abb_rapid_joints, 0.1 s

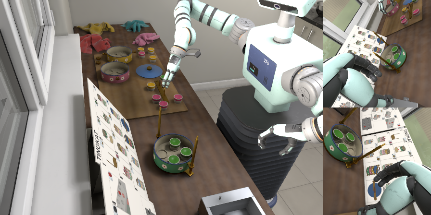R joints 99 69 -82 126 83 -57 52, 473 -88 206, 17 -4 -98, 63 78 7, 53, tips 13 6 105, 18 72 106, 4 72 106. L joints -6 69 54 123 148 -115 19, 316 399 274, 6 -6 -100, -70 71 -9, 38, tips 13 -14 104, 18 -65 105, 4 -65 105. Torso joints 221. Base. Camera 781 778 796, -24 -74 -62, -96 27 5
T_ROB_R: MoveAbsJ [99.0,69.1,-82.0,125.5,82.7,-57.0,52.2], vmax, fine, tool0;
T_ROB_R: g_MoveTo 53.1;
T_ROB_R: Set_thumb [13.2,6.3,104.8];
T_ROB_R: Set_index [17.9,72.2,105.6];
T_ROB_R: Set_middle [3.6,72.0,105.8];
T_ROB_L: MoveAbsJ [-6.4,68.7,54.4,123.2,147.6,-114.7,19.2], vmax, fine, tool0;
T_ROB_L: g_MoveTo 37.6;
T_ROB_L: Set_thumb [12.9,-14.4,104.3];
T_ROB_L: Set_index [17.7,-64.7,105.5];
T_ROB_L: Set_middle [3.6,-64.6,105.1];
Set_torso [221.2];
Set_base [0.0,0.0,0.0];

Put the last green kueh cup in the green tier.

T_ROB_R: MoveAbsJ [94.3,76.1,-82.1,127.2,78.1,-54.3,49.9], vmax, fine, tool0;
T_ROB_R: g_MoveTo 53.2;
T_ROB_R: Set_thumb [13.2,6.1,104.8];
T_ROB_R: Set_index [17.8,72.9,105.6];
T_ROB_R: Set_middle [3.7,71.5,105.8];
T_ROB_L: g_MoveTo 37.8;
T_ROB_L: Set_thumb [13.1,-14.1,104.4];
T_ROB_L: Set_index [17.7,-64.6,105.5];
T_ROB_L: Set_middle [3.6,-65.0,105.3];
Set_base [0.0,0.1,0.0];
